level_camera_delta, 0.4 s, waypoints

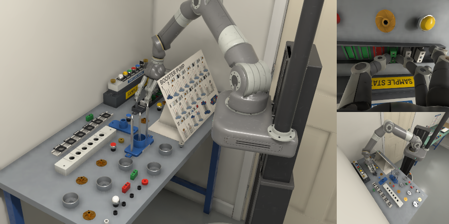R -29 1005 1789, -12 99 -5, -48 -10 -87, 9, tips 0 -17 176, 30 95 175, 0 16 178, -30 99 175. Base. Camera 1903, 3 53 85, 100 -6 0

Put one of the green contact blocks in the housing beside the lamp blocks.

R500499500500500500504t500497500i500500500m500503500r500500500 B500500500
